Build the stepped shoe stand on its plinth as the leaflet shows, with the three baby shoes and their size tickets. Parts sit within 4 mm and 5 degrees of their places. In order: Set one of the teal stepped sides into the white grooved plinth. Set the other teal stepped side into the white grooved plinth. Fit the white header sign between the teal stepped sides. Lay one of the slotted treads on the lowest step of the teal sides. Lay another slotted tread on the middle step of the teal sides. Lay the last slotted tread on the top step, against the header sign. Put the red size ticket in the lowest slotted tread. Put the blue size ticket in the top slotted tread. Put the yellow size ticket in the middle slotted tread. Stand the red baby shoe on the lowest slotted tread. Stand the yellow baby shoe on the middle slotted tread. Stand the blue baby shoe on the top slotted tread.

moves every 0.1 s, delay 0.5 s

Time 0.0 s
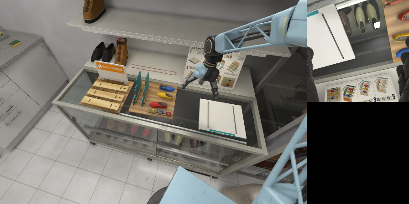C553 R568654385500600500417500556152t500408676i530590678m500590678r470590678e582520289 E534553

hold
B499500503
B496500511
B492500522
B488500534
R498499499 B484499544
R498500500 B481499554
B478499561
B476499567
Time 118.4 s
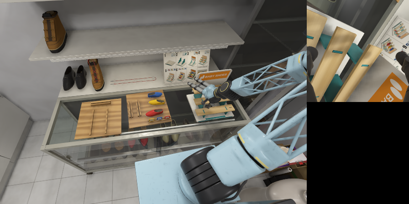C553 R583694404479582553444445562138t500417677i530625657m500579678r470625657e623538311 E488553

R484508492500492497500t500508500m500488500
R484508492501491496500t500508500m500488500
R485507493501491496500t500509500m500488500
R485507493501491496500t500509500m500488500
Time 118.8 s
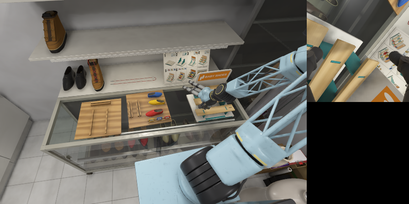C553 R577697401478583551436448556117t500426676i530625657m500566678r470625657e621538315 E488553

R485507493501492497500t500509500m500488500
R486507493501492497500t500510500m500488500
R486507493501491496500t500510500m500495500
R486507493501491496500t500509500m500495500
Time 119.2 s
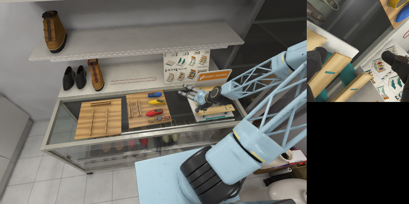C553 R570701398476584549427451547094t500434676i530625657m500552678r470625657e618539320 E488553

R486507493501492496500t500510500m500496500
R486507493501492497500t500511500
R486506493502492497500t500512500
R486507493502491497500t500501500m500498500
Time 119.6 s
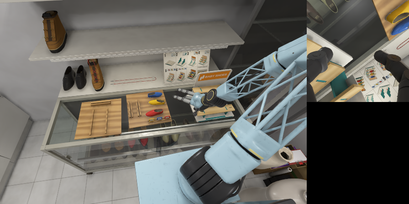C553 R564703395474584547419454537071t500444676i530625657m500538678r470625657e615539326 E488553

R486507493502491496500t500506498i500497502m500489497r500498502
R486507493501492497500t500502500i500500499m500500499r500499500e491504513
R485507493502492497500t500505500i500501499m500502500e492504513
R486507493502491497500t500501500m500502501r500501499e491505514
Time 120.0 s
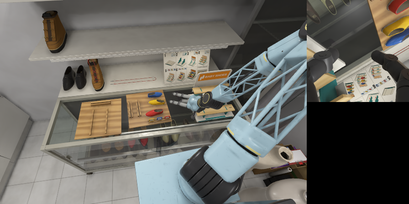C553 R558707392472585546413458525055t500455676i530625657m500534678r470625657e611540332 E488553

R485507492502491497500t500507499i500498502m500490498r500501499e489505515
R484508492502492497500t500501500i500500501m500501501r500505496e488506516
R483509491502492497500t500502500m500504501e488507517
R483508492503492497500
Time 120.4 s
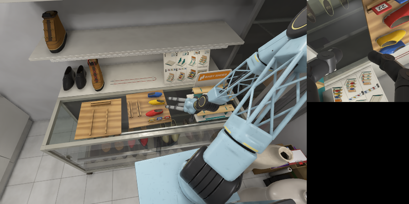C553 R552709389471585544409462513045t500461676i530623658m500529677r470622659e607541337 E488553

R483508492503492497500
R483508492502493498500
R485508493501494498500
R488507495501495499500r500502498
